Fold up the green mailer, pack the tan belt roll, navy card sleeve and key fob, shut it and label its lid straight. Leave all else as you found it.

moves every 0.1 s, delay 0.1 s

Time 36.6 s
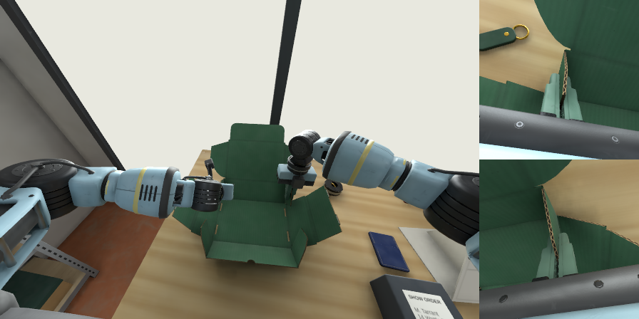C541 R547617337496599486600503493002e600555287 L486618350508572568599499490002e408558301 E506541

L497500500501500501528
L495499500501500501540
L494493494501500500539
L494485486501500500522
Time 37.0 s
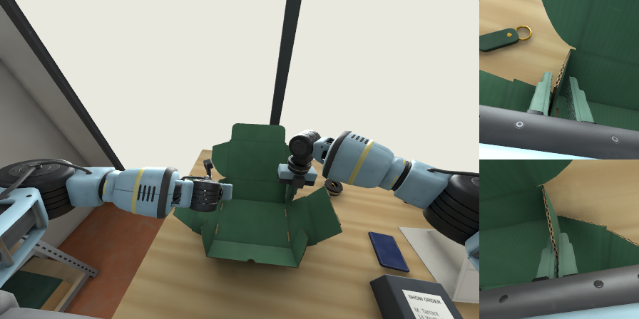C541 R547618337496599485600503493002e599555287 L485618350507572569599500490028e408558300 E506541

L493475475500499500500
L493470464500498498500
L491474456501496495500
L490485451501494493496e488500494
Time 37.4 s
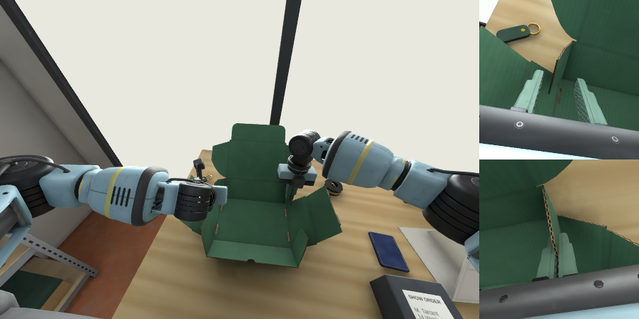C541 R547618337496599485600503492002e599555287 L482607337508571570600498491042e402555299 E506541

L491502451501493492500
L493516454501493492500
L497526460500495494500
L502528468500497496497
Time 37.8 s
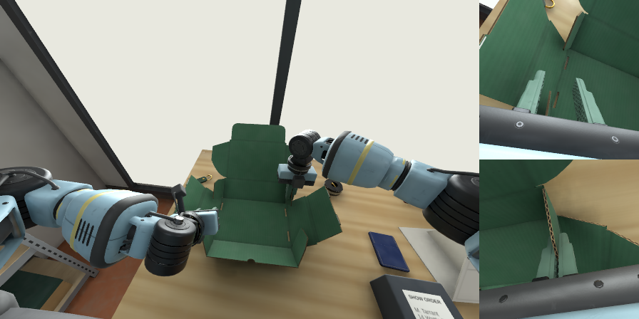C541 R547617337496599485600503493002e599555287 L479609317509569571599486501038e399559296 E506541

L504525477
L503519484
L502511492
hold
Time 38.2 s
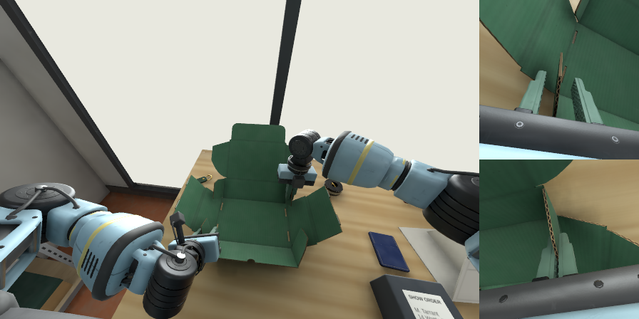C541 R547617337496599485600503493002e599555287 L480619307510569571599484502035e402569295 E506541

L500501500
hold
L500500500500500500464
hold
hold
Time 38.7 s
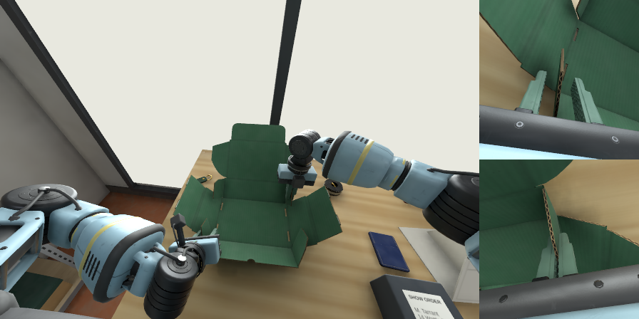C541 R547617337496599485600503493002e599555287 L480619307510569572599484502022e403570295 E506541

hold
hold
hold
L499501500499499501500
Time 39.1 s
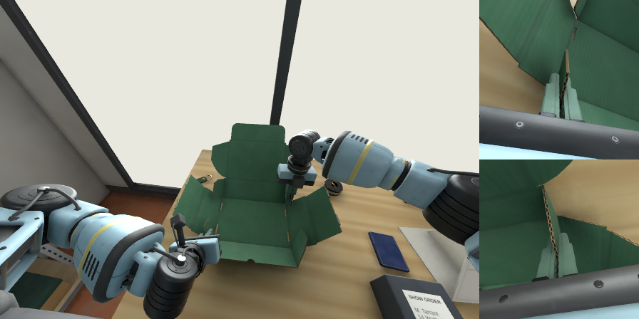C541 R547617337496599485600503493002e599555287 L480619307511569571599483502002e402570295 E506541

L500501503493501504500
R501500500502500499500 L501502505487503506500
R501501498507500499500 L501502506485503507500
R500501496512500498500 L501503506484504507500
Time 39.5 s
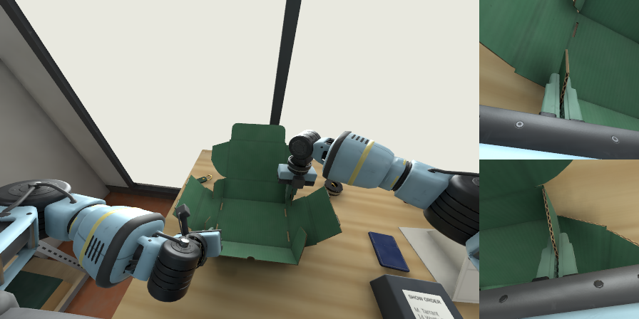C541 R547617336496599487600503493002e600555287 L481619309509578562599488500002e402567295 E506541

R500502495514500498500 L502503505484504507500
R500502495514500498500e517495491 L502504505484504507500e505485507
R500502495515500498500 L501504505484504506500
R500501495515500498500 L501504505483503505500
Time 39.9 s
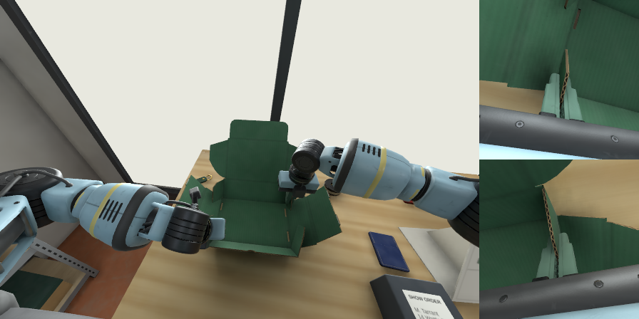C541 R547618334498600507600502493002e607554283 L482620311506591541600496495002e402561297 E506541

R500502495514500498500 L500505504483502504500
R500503496514500498500 L500505504483501503500
R500503496514500498500 L500506504483500503500
R501503496515501498500 L500506504482500503500
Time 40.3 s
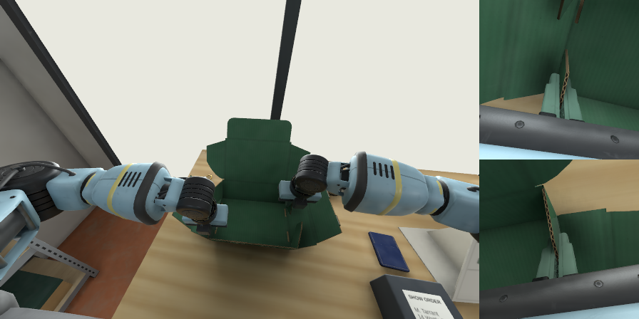C541 R546620332500596527600501494002e612554280 L482622313503599517600498493002e404558299 E506541

R501504496515501498500 L499506504482500503500
R501504496514500498500 L499506503484500502500
R500504497515500498500 L500504501490500502500
R500504497514500499500
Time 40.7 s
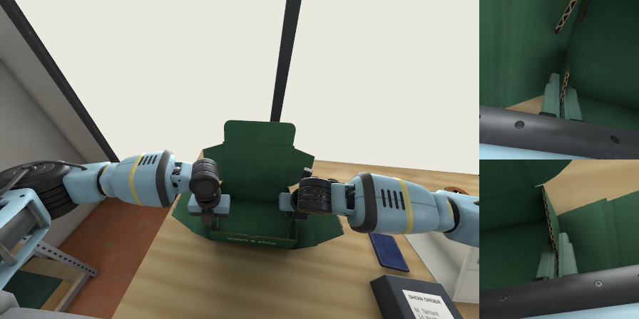C541 R546622329503587549600500494002e616558276 L482624315500600492600499494002e408559300 E506541

R500505498509500499500
R500506500 L499501499
R500508501
R501509501
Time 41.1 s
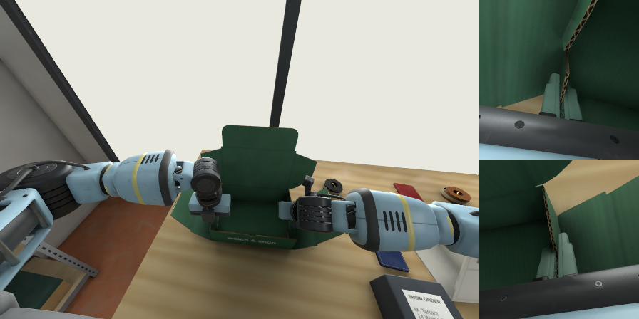C541 R546623329503583556600500494002e616560276 L483624315500600492600499494002e408559301 E506541

R501509501
hold
hold
L500499499498501501510
L500498499498501501518
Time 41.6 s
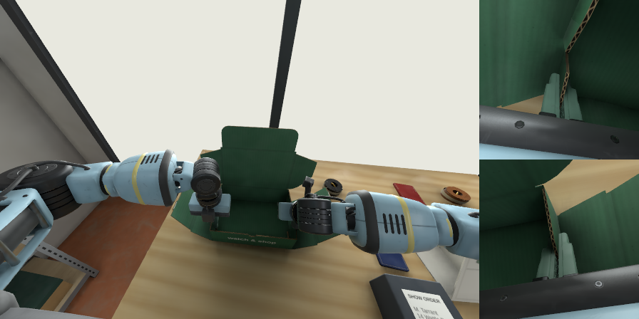C541 R546623329503582557600500494002e616561276 L482624315500600492600500494009e408559301 E506541

R501509501 L501496500499500500500
L501492501
L500476502501500499500
L500460503503500498500e493477501
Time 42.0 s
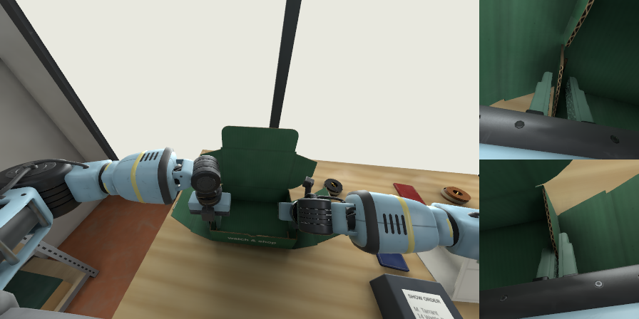C541 R546623329503582557600500494002e616561276 L483621315500600491600499494020e408559301 E506541

L498456506508499495500
L495461509513499493500
L488468513515499491500
L482471516515499491500
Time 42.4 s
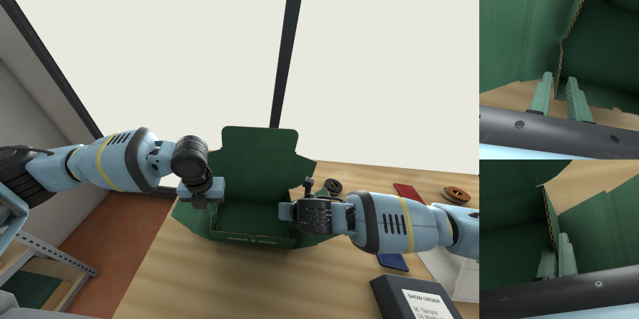C541 R546623329503582557600500494002e616561276 L481603317508599506599492494020e402550300 E506541

L476476519515499491500
L473480520515499491500
L470486520515499490500
L467491519514499491500
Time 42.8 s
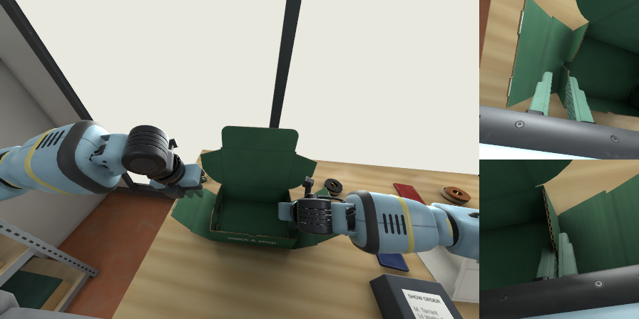C541 R546623329503582557600500494002e616561276 L470593325522593528598480492020e386547290 E506541

L462497518510499494500
L459502518506499496500
L460514517
L466526514
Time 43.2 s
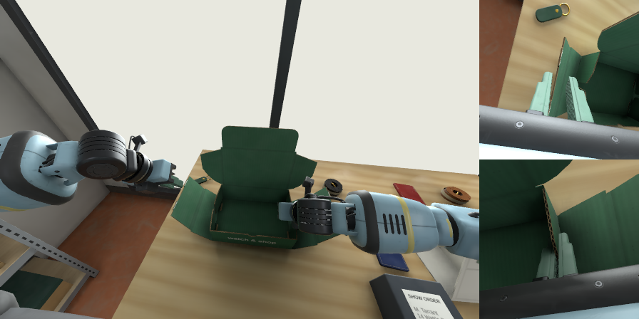C541 R546623329503582557600500494002e616561276 L451593333529586541596472490020e369548271 E506541

L483539508500500500500e494507490
L501543503500500499513
L520521500500500495500
L533494498499500491522
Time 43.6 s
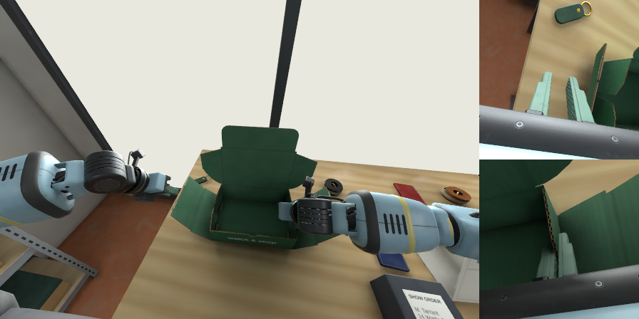C541 R546623329503582557600500494002e616561275 L450607334532585541595469490033e369552269 E506541

L540484497499500491500
L541489497499500492509
L541500497
L542510497500500498506
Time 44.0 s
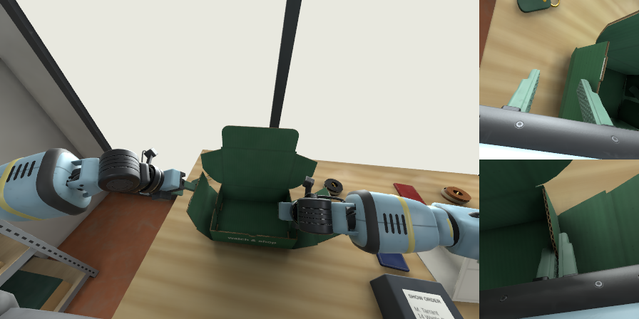C541 R546623329503582557600500494002e616561276 L467602333542582540591459491052e375554277 E506541

L538512498500500498500e522510522
L533514498499500495511e518510516
L526514498499500490500
L521511499499500485500
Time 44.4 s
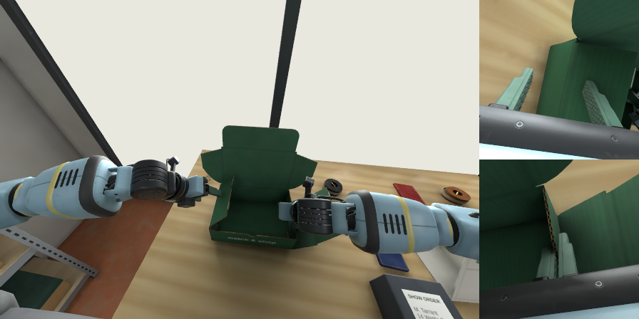C541 R546623329503582557600501494002e616561276 L480607332546580539588454491068e382558284 E506541

L513505500499500489500
L505503500
hold
hold
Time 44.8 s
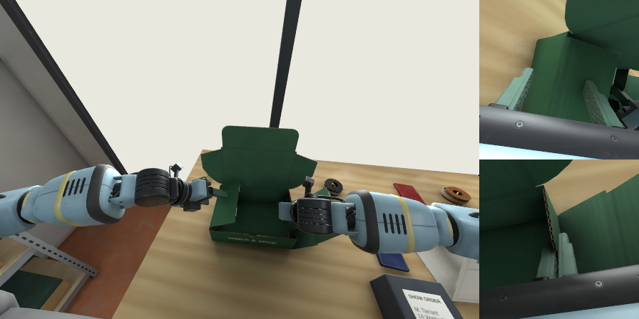C541 R546623329504582557600500494002e616561276 L484609331555574539582443492069e382562283 E506541

L506504500500501506500
L512505500501501513503
L515506500501500516500
L513506500502500516496
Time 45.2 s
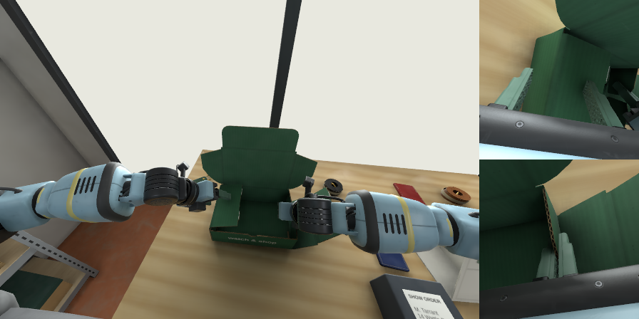C541 R546623329504582557600500494002e616561276 L488610331547579539587452491072e386562287 E506541

L508510500502500517500
L502516501501500517479
L496520502501500516500
L495523501501500514478
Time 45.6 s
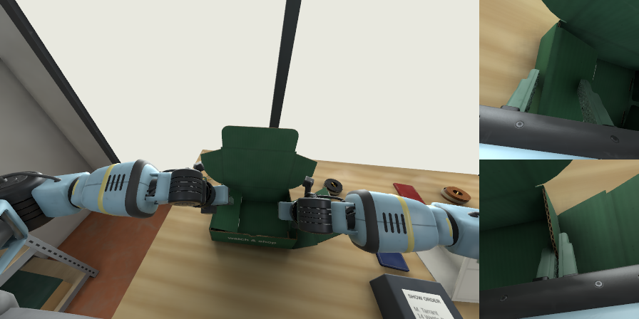C541 R546623329504582556600500494002e616561276 L490615331527587542596475490051e398562295 E506541

L492522502501500510500
L493519501500501506500
L494515502500500508500
L494507502501500511496
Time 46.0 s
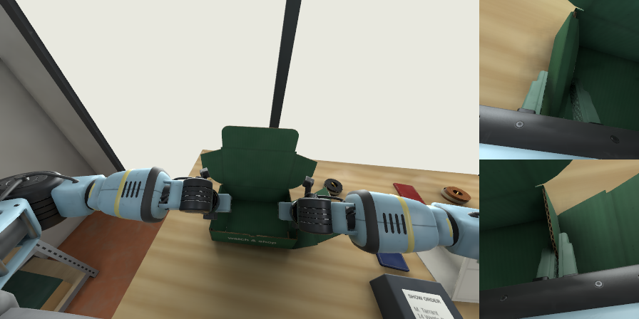C541 R546623329504582557600500494002e616561276 L487622331514589543599489490031e402563297 E506541

L495504502501500512500
L493505502500499512487
L492505502
L490504502499499502490
